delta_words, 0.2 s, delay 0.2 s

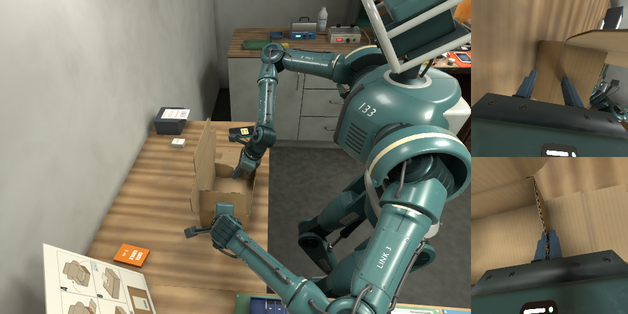R -32 778 818, -50 86 7, 14 0 99, 3. L -72 715 565, -14 69 71, 11 -71 70, 49. Base. Camera 798, -3 65 76, 100 4 0

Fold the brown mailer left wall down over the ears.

R right 3 down 11 away 2 tipaway 0 close 3 L right 4 up 2 away 36 tipnear 4 ccw 4 tipleft 5 open 1 B500500500
